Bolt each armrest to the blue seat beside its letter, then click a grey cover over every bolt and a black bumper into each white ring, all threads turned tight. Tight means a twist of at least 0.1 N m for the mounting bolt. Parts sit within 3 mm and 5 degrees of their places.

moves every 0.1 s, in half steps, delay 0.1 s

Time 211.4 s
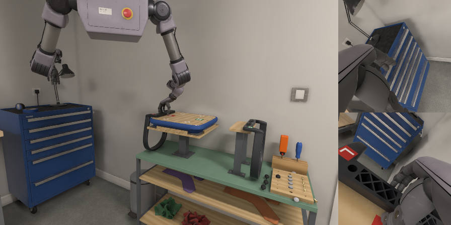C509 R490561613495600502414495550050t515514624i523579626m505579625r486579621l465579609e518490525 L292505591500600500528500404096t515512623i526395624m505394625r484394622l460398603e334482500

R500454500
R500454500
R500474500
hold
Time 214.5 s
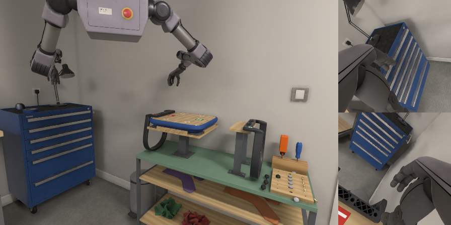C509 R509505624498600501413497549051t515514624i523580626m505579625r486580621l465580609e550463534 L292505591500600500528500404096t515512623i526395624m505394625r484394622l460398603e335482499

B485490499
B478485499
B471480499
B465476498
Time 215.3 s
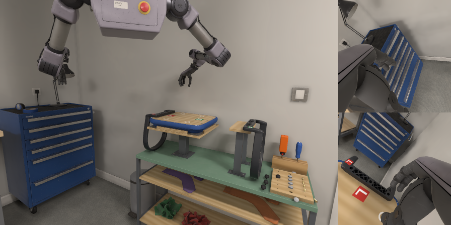C509 R535505602498600501414498550051t515514624i523580626m505579625r486580621l465580609e575463513 L319505571500600500527500404096t515512623i526395624m505394625r484394622l460398603e360482479

B444461497
B441460497
B441460497
B439459497
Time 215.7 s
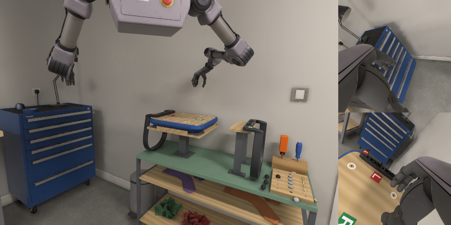C509 R559505582498600501414498551051t515514624i523580626m505579625r486580621l465580609e598463493 L342505553500600500526500403096t515512623i526395624m505394625r484394622l460398603e383482461

B438458496
B439458496
B440459497
B444462498
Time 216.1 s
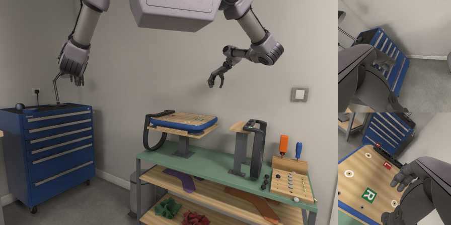C509 R585505561498600501415498552051t515514624i523580626m505579625r486580621l465580609e622463471 L367505535500600500525500403096t515512623i526395624m505394625r484394622l460398603e406482442

B446463497
B450466497
B453468497
B459472498
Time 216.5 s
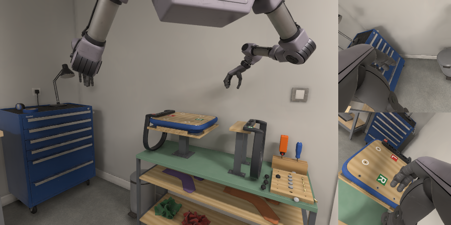C509 R606505543498600501415498553051t515514624i523580626m505579625r486580621l465580609e643463453 L388505518500600500524500403096t515512623i526395624m505394625r484394622l460398603e426482425

B464476498
B470480499
B476483499
B482487499
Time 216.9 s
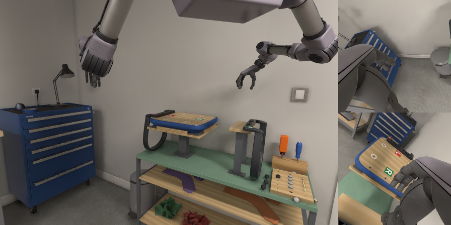C509 R618505532498600501415498553051t515514624i523580626m505579625r486580621l465580609e655463442 L400505508500600500524500403096t515512623i526395624m505394625r484394622l460398603e439482415

B488492499
hold
hold
hold
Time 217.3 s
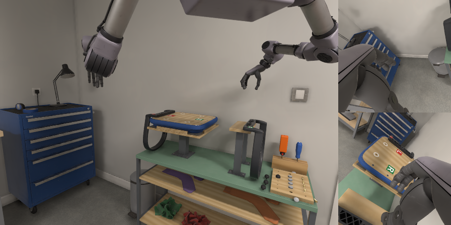C509 R621505530498600501415497553051t515514624i523580626m505579625r486580621l465580609e658463439 L403505506500600500524501403096t515512623i526395624m505394625r484394622l460398603e441482413

hold
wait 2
R500502500 L500502500
R500510500e500510500 L500510500e500510500
R500522500e500524500 L500524500e500524500
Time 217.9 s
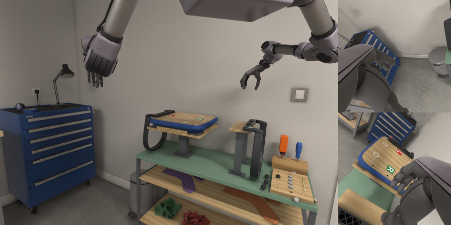C509 R621506530498600501415498553051t515514624i523580626m505579625r486580621l465580609e657464439 L403506506500600500524501403096t515512623i526395624m505394625r484394622l460398603e441482413

R500536500e502536501 L501536498e500538500
R500546500e500544500 L500546500e500544500
R500554500e496550499 L500554500e503546499
R500552500e496548499 L500552500e503544499
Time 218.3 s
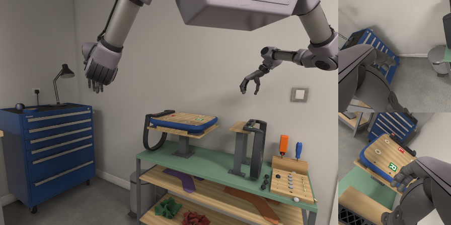C509 R621515530498600501415497553051t515514624i523580626m505579625r486580621l465580609e657473439 L403515506500600500524500403096t515512623i526395624m505394625r484394622l460398603e442491413

R500546500e498544499 L500546500e501544498
R500542500e500542500 L500542500e500542500
R500540500e502540501 L500540500e500542500
R500542500e500542500 L500540500e500542500
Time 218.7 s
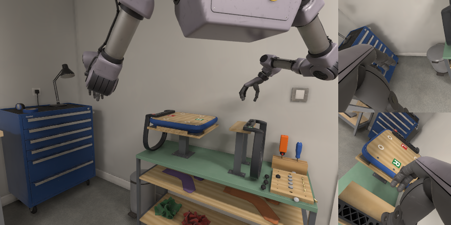C509 R621525530498600501415498553051t515514624i523580626m505579625r486580621l465580609e657482439 L403525506500600500524500403096t515512623i526395624m505394625r484394622l460398603e442500412

R500542500e500542500 L500540500e500542500
R500542500e500542500 L500542500e500542500
R500540500e500540500 L500542500e500542500
R500540500e502540501 L500542500e500542500
